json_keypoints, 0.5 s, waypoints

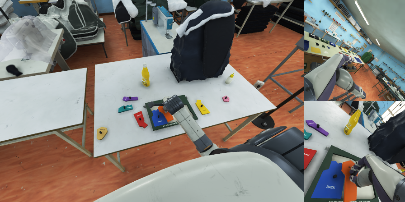R 477 -281 73, -1 -2 -100, 91 -42 0, 3, tips 15 37 124, 24 54 125, 7 55 125, -10 42 58, -22 40 53. L 211 649 635, 31 94 -15, 94 -33 -12, 96, tips 15 12 123, 21 -106 124, 4 -106 125, -13 -107 122, -28 -104 102. Head -24 52. Camera 119 -30 711, 56 -25 -79, -40 -92 0
{"right": {"points": [477.8, -279.1, 192.8, 466.7, -276.6, 72.8, 487.2, -286.1, 72.8], "thumb": [15.5, 36.9, 124.3], "index": [23.6, 53.7, 125.2], "middle": [6.5, 55.5, 125.5], "ring": [-9.6, 42.5, 58.2], "little": [-21.7, 40.5, 52.7]}, "left": {"points": [173.3, 536.0, 652.6, 265.0, 629.4, 627.4, 156.4, 667.7, 641.6], "thumb": [15.0, 12.0, 123.1], "index": [21.1, -105.6, 124.2], "middle": [4.0, -106.2, 125.3], "ring": [-12.6, -106.9, 121.5], "little": [-28.1, -104.4, 102.2]}, "head": [-0.410, 0.908]}

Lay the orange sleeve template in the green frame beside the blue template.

{"right": {"points": [479.8, -300.2, 166.5, 469.2, -296.8, 46.6, 485.9, -307.9, 46.5], "thumb": [15.5, 42.0, 123.0], "index": [23.6, 52.7, 125.2], "middle": [6.2, 51.3, 123.2], "ring": [-9.7, 42.5, 57.4], "little": [-21.3, 40.6, 52.0]}, "left": {"points": [173.5, 535.9, 652.6, 265.1, 629.4, 627.5, 156.5, 667.6, 641.7]}, "head": [-0.409, 0.908]}
